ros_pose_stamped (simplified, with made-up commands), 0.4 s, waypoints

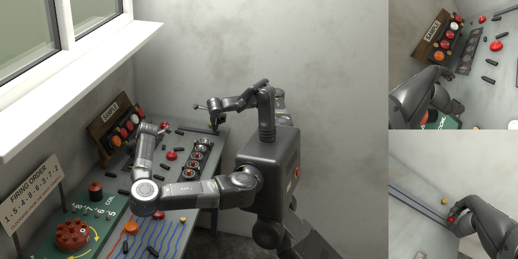R 466 -459 40, 1 -6 -100, 22 -97 6, 10, tips 16 33 123, 23 58 125, 7 58 124, -10 40 63, -21 39 57. L 540 121 154, 0 0 -100, -87 50 0, 74, tips 15 -2 124, 24 -91 125, 6 -91 125, -10 -40 66, -21 -39 60. Base. Camera -294 1261 1132, 39 -77 -51, -88 -47 2
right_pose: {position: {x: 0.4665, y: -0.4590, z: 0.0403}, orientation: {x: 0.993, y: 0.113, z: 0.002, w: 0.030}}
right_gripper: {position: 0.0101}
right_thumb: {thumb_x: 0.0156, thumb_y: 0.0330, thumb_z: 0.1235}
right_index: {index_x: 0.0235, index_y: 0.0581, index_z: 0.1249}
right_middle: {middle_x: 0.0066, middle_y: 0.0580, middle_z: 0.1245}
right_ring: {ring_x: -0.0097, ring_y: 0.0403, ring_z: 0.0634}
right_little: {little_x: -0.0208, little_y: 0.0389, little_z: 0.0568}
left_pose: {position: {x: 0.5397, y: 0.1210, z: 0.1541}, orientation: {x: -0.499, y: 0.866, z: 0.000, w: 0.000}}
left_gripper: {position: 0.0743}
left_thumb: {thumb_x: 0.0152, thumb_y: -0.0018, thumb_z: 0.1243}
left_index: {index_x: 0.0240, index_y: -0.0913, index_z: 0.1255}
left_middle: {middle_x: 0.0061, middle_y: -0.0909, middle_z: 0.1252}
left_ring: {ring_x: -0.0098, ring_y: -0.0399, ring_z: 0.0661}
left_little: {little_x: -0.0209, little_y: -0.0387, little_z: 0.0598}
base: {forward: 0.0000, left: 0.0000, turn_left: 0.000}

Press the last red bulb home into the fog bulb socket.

right_pose: {position: {x: 0.4664, y: -0.4590, z: 0.0406}, orientation: {x: 0.993, y: 0.113, z: 0.003, w: 0.030}}
right_gripper: {position: 0.0000}
right_thumb: {thumb_x: 0.0175, thumb_y: 0.0548, thumb_z: 0.1156}
right_index: {index_x: 0.0218, index_y: 0.0459, index_z: 0.1209}
right_middle: {middle_x: 0.0054, middle_y: 0.0470, middle_z: 0.1195}
right_ring: {ring_x: -0.0097, ring_y: 0.0403, ring_z: 0.0589}
right_little: {little_x: -0.0202, little_y: 0.0390, little_z: 0.0538}
left_pose: {position: {x: 0.5396, y: 0.1210, z: 0.1543}, orientation: {x: -0.499, y: 0.866, z: 0.000, w: 0.000}}
left_gripper: {position: 0.0745}
left_thumb: {thumb_x: 0.0153, thumb_y: -0.0019, thumb_z: 0.1243}
left_index: {index_x: 0.0240, index_y: -0.0915, index_z: 0.1255}
left_middle: {middle_x: 0.0061, middle_y: -0.0911, middle_z: 0.1252}
left_ring: {ring_x: -0.0099, ring_y: -0.0400, ring_z: 0.0660}
left_little: {little_x: -0.0206, little_y: -0.0386, little_z: 0.0598}
base: {forward: -0.0001, left: 0.0001, turn_left: 0.000}
